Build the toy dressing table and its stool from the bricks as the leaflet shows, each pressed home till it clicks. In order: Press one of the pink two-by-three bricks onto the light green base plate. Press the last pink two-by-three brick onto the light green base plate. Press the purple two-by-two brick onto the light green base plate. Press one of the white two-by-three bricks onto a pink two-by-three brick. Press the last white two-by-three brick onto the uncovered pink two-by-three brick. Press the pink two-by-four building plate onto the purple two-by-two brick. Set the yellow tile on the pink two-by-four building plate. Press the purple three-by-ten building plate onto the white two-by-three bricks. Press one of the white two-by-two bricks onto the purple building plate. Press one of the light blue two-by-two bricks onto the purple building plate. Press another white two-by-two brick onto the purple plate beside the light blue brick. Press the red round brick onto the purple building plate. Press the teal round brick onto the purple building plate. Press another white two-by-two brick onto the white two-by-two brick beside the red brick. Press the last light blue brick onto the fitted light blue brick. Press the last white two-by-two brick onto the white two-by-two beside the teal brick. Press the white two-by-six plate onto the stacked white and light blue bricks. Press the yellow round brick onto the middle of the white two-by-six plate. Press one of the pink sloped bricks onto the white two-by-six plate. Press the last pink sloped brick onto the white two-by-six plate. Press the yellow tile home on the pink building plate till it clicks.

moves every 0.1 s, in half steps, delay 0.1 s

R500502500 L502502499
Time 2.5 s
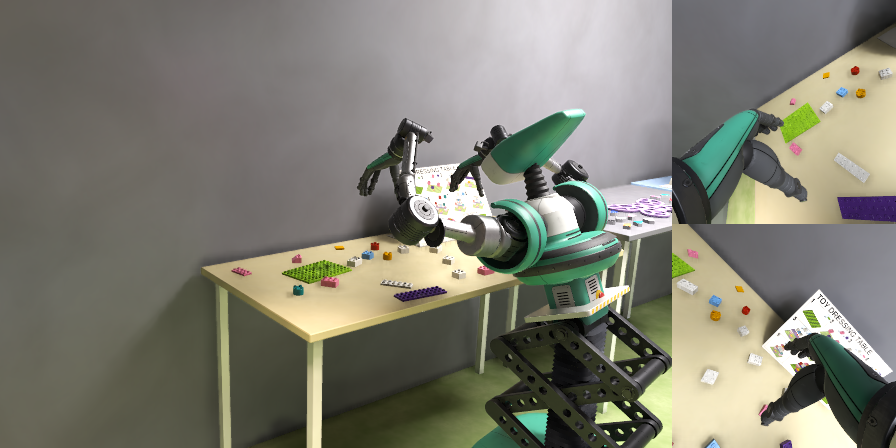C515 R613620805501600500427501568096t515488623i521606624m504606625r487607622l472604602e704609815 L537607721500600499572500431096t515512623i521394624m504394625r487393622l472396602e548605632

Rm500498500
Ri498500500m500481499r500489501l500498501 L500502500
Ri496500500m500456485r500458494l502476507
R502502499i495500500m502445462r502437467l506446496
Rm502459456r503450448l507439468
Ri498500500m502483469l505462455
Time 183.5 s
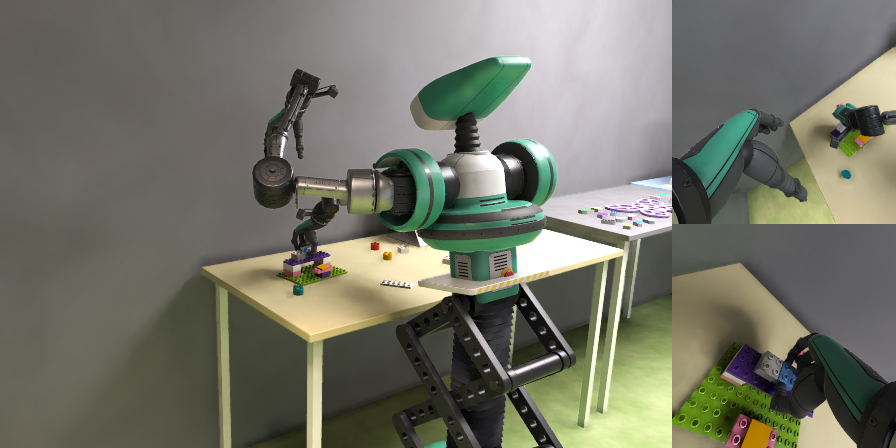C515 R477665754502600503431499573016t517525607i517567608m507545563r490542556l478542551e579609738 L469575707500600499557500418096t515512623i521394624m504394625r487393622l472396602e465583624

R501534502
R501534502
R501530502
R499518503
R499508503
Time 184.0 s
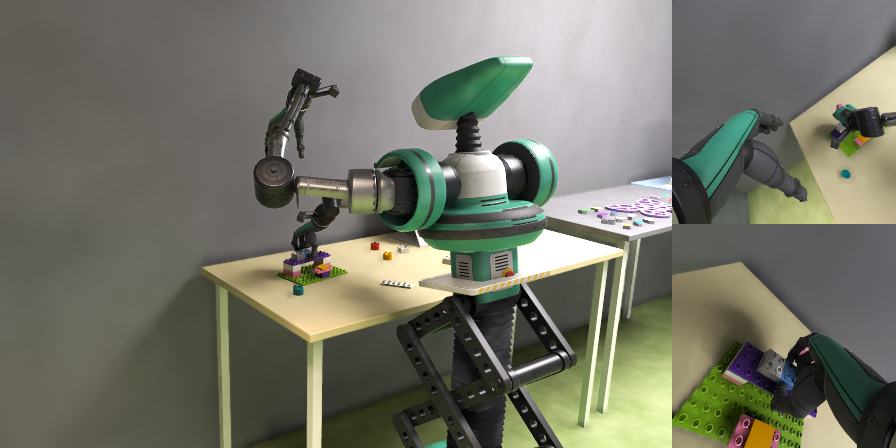C515 R477667754501600503431499573016t517525605i517568607m507545563r490542556l478542551e579610737 L469575707500600500557500418096t515512623i521394624m504394625r487393622l472396602e465583624

R501506502
hold
hold
hold
hold
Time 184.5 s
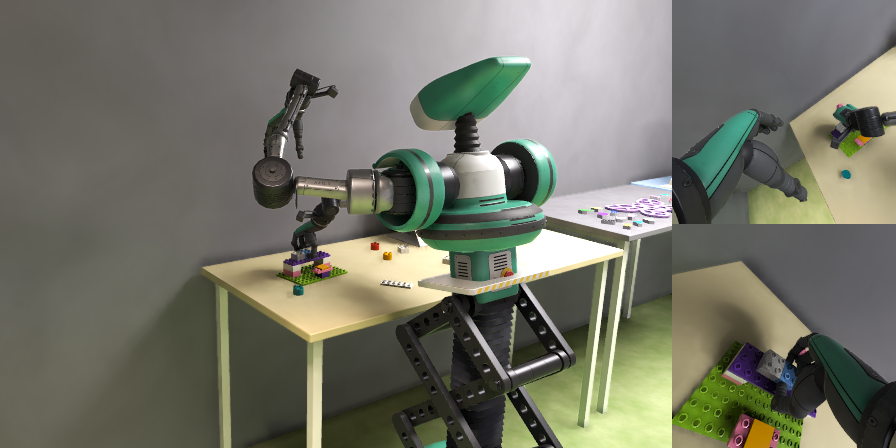C515 R477667754502600503431500573016t517525606i517567608m507545563r490542556l478542551e579610738 L469575707500600499557500418096t515512623i521394624m504394625r487393622l472396602e465583624

hold
Re500518493
Re502536485
R501508502e501540478
Re500538477
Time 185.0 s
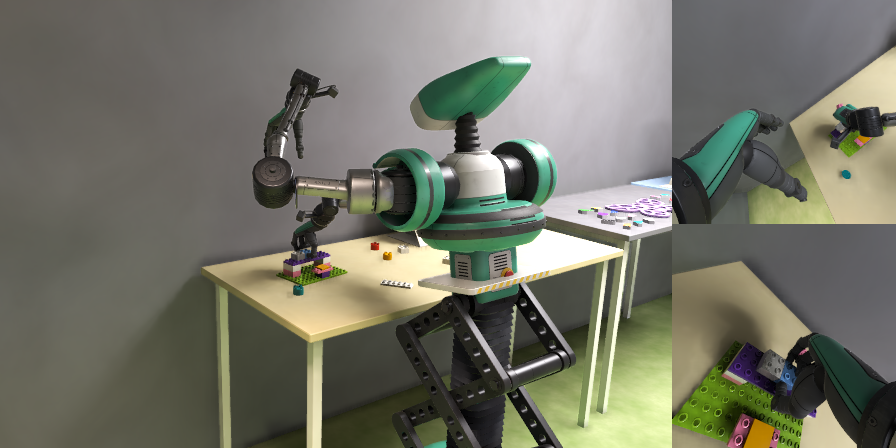C515 R477666754502600502431500573016t517525606i517568608m507545563r490542556l478542551e579613736 L469575707500600499557500418096t515512623i521394624m504394625r487393622l472396602e465583624

Re498536473
Re497530476
R502510503
hold
hold
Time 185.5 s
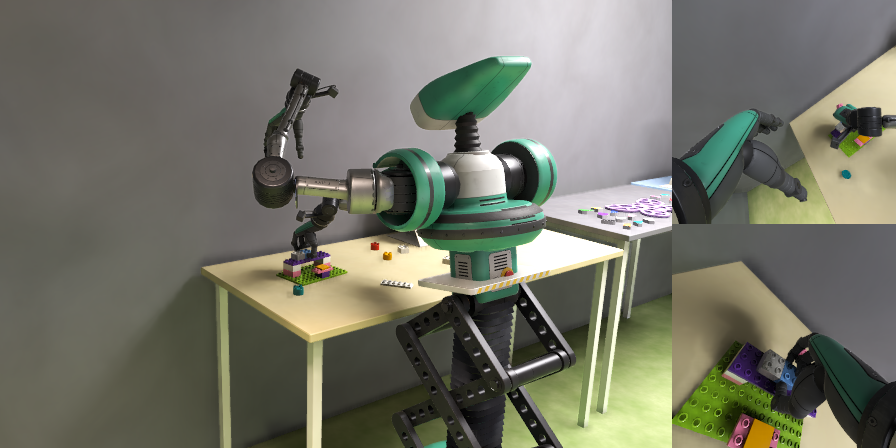C515 R477666754502600503431499572016t517525606i517568608m507545563r490542556l478542551e579621730 L469575707500600500557500418096t515512623i521394624m504394625r487393622l472396602e465583624

R502508503t501507498i502492497
R502506503t500501500i500499500
R501504502t500499500i500501500e499488510
R501502502t499498500i499502500e498484515
R501494502t499497500i499502500e500482516
R501482502t499497500i499503500e499478517
R500458500t498492501i499508500m500499504r500499502l500499501e500464523
